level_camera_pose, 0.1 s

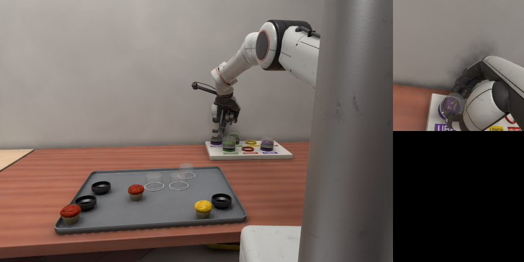R 94 268 1153, -11 99 9, 30 -6 95, 44, tips 22 33 177, 35 99 178, 9 98 178, -14 60 82, -31 58 74. Base. Camera 1143, 0 22 97, 100 0 0
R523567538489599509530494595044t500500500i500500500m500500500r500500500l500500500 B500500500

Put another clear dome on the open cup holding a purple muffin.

R523567538489599509530495595044t500499500i500501500m500501500r500499500
